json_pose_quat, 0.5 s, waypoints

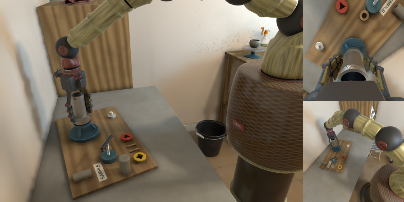R 762 -320 970, 0 0 -100, 70 71 0, 79. Base. Camera 751 545 1441, -30 -84 -46, -94 35 -2
{"arm": {"position": [0.762, -0.320, 0.970], "rotation": [0.001, -0.381, -0.925, 0.001], "gripper": 0.079}, "base": [0.000, 0.000, 0.000]}

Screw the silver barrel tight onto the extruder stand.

{"arm": {"position": [0.762, -0.320, 0.971], "rotation": [0.003, -0.304, -0.953, 0.001], "gripper": 0.056}}
